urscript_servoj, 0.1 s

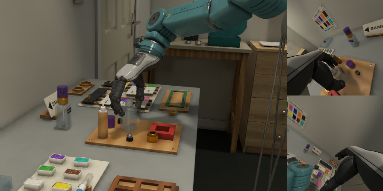R joints 75 18 -79 105 -140 94 -100, 469 -21 360, 0 0 -100, 100 0 0, 96, tips 15 -12 123, 21 106 124, 4 106 125. L joints 35 -6 -45 46 -16 -87 110, 481 128 70, 0 0 -100, -39 -92 0, 52, tips 15 -14 124, 24 -80 125, 6 -81 125. Torso joints 540. Camera 223 833 332, 29 -91 -29, -95 -31 4
servoj([1.3050, 0.3168, -1.3753, 1.8381, -2.4474, 1.6491, -1.7483]) # right
rq_move(0) # right
set_thumb([0.015, -0.012, 0.123]) # right
set_index([0.021, 0.106, 0.124]) # right
set_middle([0.004, 0.106, 0.125]) # right
servoj([0.6154, -0.1106, -0.7908, 0.7988, -0.2712, -1.5252, 1.9125]) # left
rq_move(118) # left
set_thumb([0.015, -0.014, 0.124]) # left
set_index([0.024, -0.080, 0.125]) # left
set_middle([0.006, -0.081, 0.125]) # left
set_torso([0.540])

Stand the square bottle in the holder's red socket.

servoj([0.6277, -0.1025, -0.8333, 0.7784, -0.2299, -1.5113, 1.9380]) # left
rq_move(117) # left
